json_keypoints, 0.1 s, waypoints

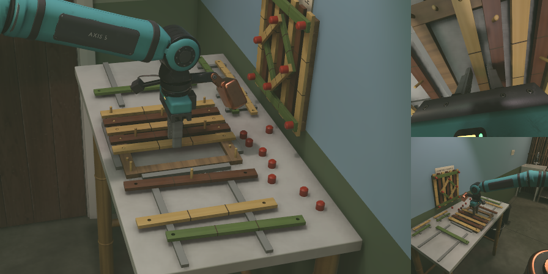R 814 -132 30, 0 0 -100, 33 94 0, 33. Camera 56 -1249 853, 52 68 -52, 81 -58 4
{"arm": {"points": [814.3, -131.9, 150.3, 805.1, -156.7, 30.3, 822.7, -106.9, 30.3]}}

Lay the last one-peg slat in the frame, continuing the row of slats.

{"arm": {"points": [808.4, -146.5, 193.1, 799.5, -172.2, 73.1, 817.4, -121.5, 73.0]}}
